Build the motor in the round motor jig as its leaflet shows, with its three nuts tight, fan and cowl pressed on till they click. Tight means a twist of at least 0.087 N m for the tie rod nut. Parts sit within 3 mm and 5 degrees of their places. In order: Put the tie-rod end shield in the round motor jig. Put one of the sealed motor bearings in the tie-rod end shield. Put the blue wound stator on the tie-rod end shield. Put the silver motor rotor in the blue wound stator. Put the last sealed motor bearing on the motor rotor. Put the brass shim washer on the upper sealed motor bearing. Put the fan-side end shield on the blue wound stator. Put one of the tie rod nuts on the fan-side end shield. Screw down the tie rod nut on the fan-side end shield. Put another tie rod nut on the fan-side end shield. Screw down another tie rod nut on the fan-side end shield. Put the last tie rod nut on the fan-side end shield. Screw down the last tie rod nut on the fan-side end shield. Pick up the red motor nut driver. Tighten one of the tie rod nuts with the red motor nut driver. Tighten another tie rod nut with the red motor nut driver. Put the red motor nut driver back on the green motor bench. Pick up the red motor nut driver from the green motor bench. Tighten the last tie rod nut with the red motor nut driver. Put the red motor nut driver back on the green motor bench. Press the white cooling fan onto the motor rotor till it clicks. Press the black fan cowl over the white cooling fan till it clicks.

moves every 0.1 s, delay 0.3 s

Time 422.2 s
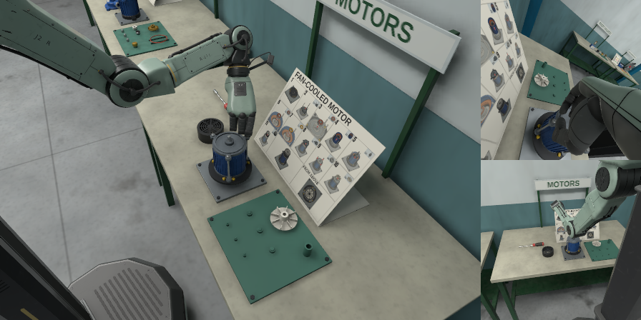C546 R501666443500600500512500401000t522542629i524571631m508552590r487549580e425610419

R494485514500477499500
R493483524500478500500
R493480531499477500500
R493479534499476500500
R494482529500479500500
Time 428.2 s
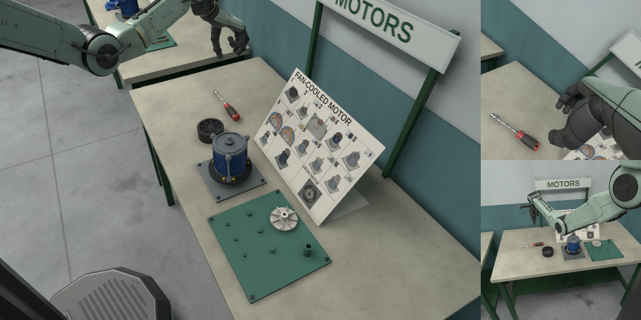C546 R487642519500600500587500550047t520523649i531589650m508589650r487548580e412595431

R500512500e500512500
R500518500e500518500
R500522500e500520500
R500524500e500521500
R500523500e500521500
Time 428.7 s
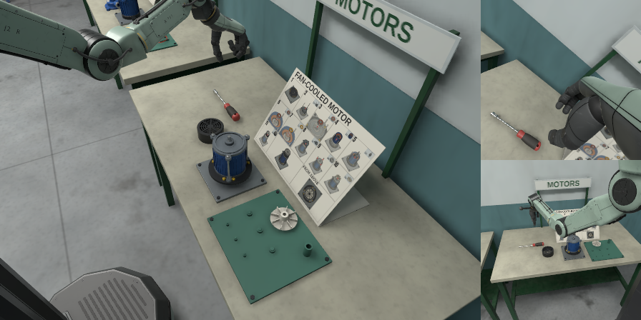C546 R487647519500600500587500550047t520523649i531589650m508589650r487548580e411599431

R500521500e500521500
R500519500e500520500
R500519500e500520500
R500520500e500520500
R500520500e500520500
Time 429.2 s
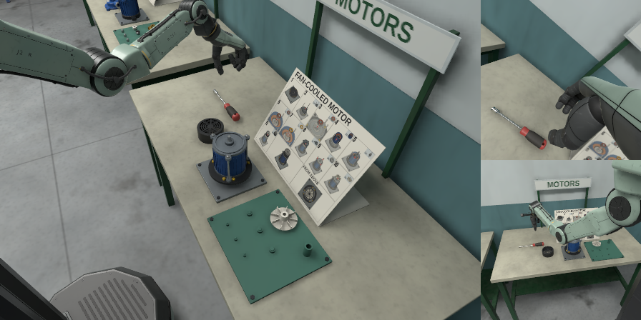C546 R487660519500600500587500550047t520523649i531589650m508589650r487548580e411611431

R500519500e500520500
R500519500e500520500
R500519500e500520500
R500520500e500520500
R500519500e500520500
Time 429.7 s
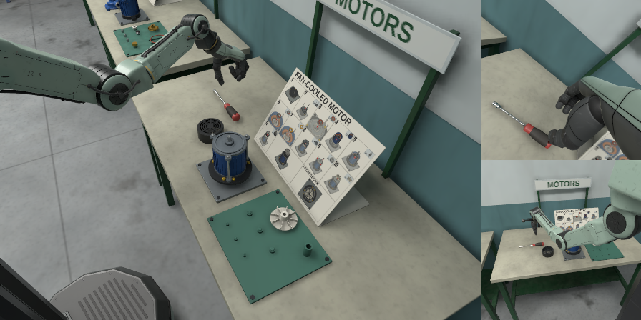C546 R487671519500600500587500550047t520523649i531589650m508589650r487548580e411622431

R500515500e500520500
R500508500e500514500
hold
R500500500
hold
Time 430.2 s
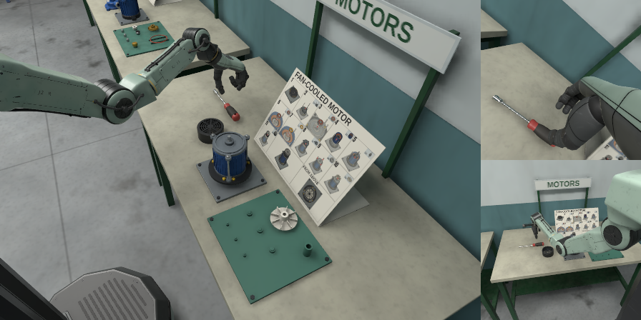C546 R487680519500600500587500550047t520523649i531589650m508589650r487548580e411632431

hold
R499510501500502500500
R498520503500504500500
R498529504500505500500
R497534505500506500500
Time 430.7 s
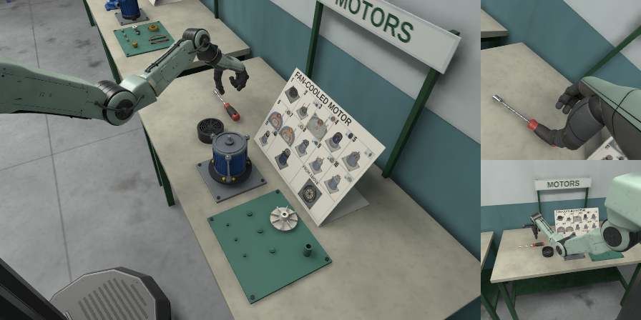C546 R486681519500600500587500549047t520523649i531589650m508589650r487548580e411632431

R497535504500504500500
R498530502
R500523500
R500518500
R500514500
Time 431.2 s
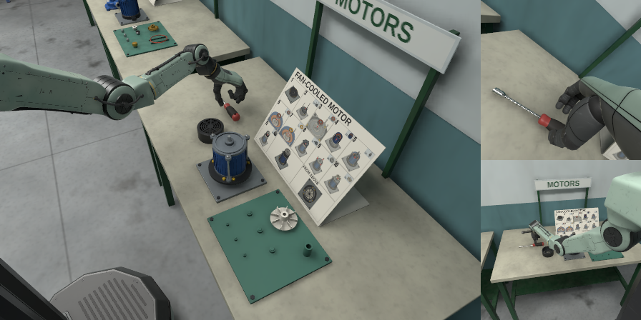C546 R485698521499600500591501542047t520523649i531589650m508589650r487548580e411629435

R499511500
R500506500
hold
R500500499500501500500
Rt500502500i500497500m500499500
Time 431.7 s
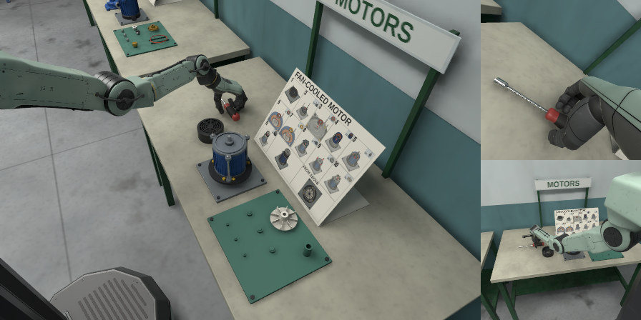C546 R485705521500600500591500542047t520523649i531589650m508589650r487548580e412627436

Rt500506500i500494500m500495500
Ri500494500
Rt500505500i500494500m500495500
Rt500504500i500494500m500495500
Rt500504500i500494500m500495500
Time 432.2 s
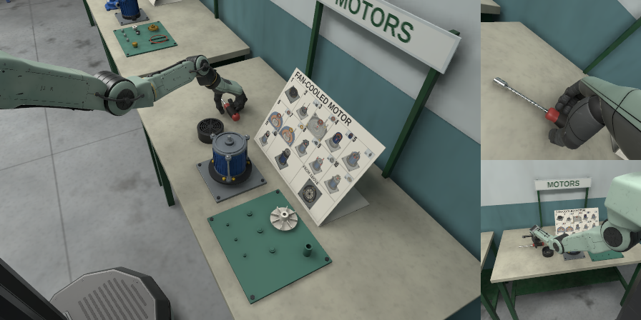C546 R485705521500600500591500541038t520528649i531584650m508586650r487548580e412628436

Rt500505500i500494500m500495500
Rt500505500i500494500m500501500
Rt500505500i500494500
R500496500t500507498i499496499m500496499r500500499
R500492500t502522493i498489496m500488496r500500497
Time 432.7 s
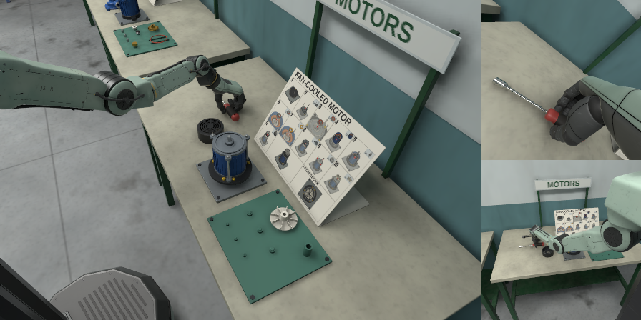C546 R485705521500600500591500541026t520533649i531576651m508580650r487548580e412627436

R500486501t504535486i497482492m499482493r500500496
R500481500t505538484i497480492m499481493
R500472500t505538484i497479491m499481492r500500496
R500466500t504537485i497479492
R500467500m499480492r500500497
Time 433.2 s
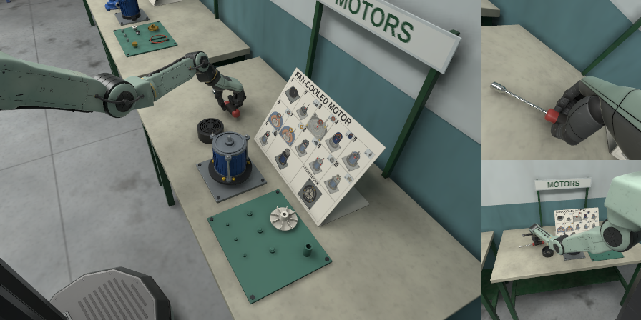C546 R485700521500600500591500541021t520536648i531574650m508579649r487549576e411629435

R500474500r500500497
R500486500
Rt505537484r500501497
hold
Rr500501497
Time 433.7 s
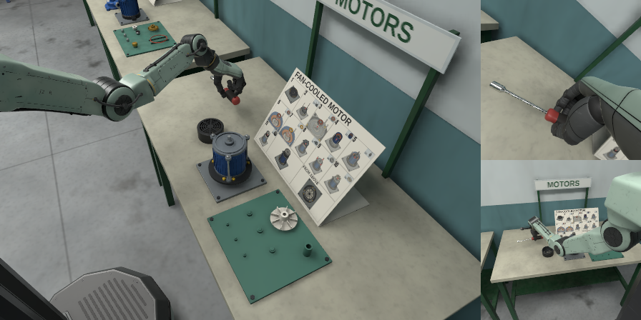C546 R485685521500600500591500541021t520536648i532574650m508579650r487549572e410630434

R500498498
R497493491500497500500r499501498
R494487482500494499500
R492483474500492499500
R490480471500491499500
R490479469500490499500
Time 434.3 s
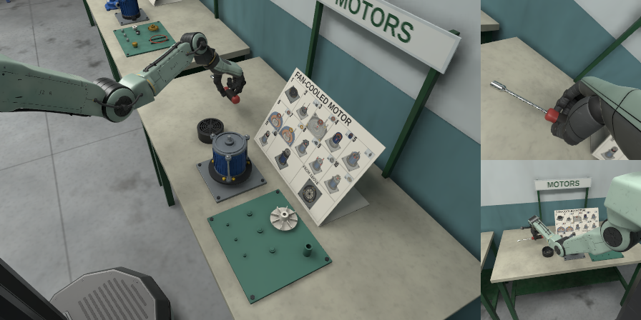C546 R484684519500600500590500544021t520537648i532574650m508579650r486550568e409635430

R490478465499488498500
R490476462498486497500
R489474459498483496500
R489471455499481495500
R489470452499479493500
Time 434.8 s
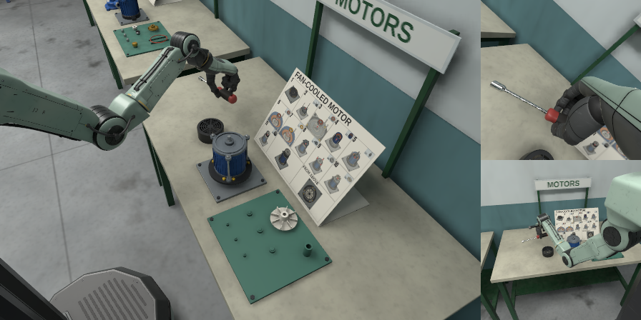C546 R479672501505600500579496561021t520537648i532574650m508579650r486551568e404647415

R490470451499476492500
R492471452499475490500
R494473453499475488500
R495475455500476488500
R497477458501476487500
